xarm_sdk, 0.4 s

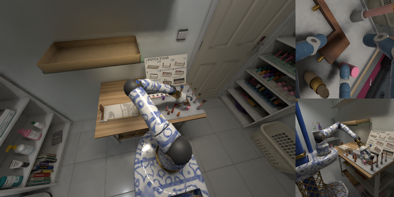R 429 -298 56, -5 -70 -71, -89 -30 36, 61, tips 0 -38 147, 33 19 147, -33 19 147. Base. Head -11 54. Camera 12 137 771, 58 -12 -80, -20 -98 0
arm.set_servo_cartesian([429.2, -298.3, 55.9, 153.4, -37.4, -54.6])
arm.set_gripper_position(365)
arm.move_thumb(0.0, -38.4, 146.8)
arm.move_index(33.5, 19.5, 146.5)
arm.move_middle(-33.4, 19.1, 146.9)
base.move(0.0, 0.0, 0.0)
head.move(-11.4, 53.5)

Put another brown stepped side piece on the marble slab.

arm.set_servo_cartesian([429.5, -297.2, 49.7, 153.3, -37.4, -54.6])
arm.move_thumb(0.0, -38.5, 146.7)
arm.move_middle(-33.4, 19.2, 146.8)
base.move(0.0, 0.1, 0.0)
head.move(-11.3, 53.5)
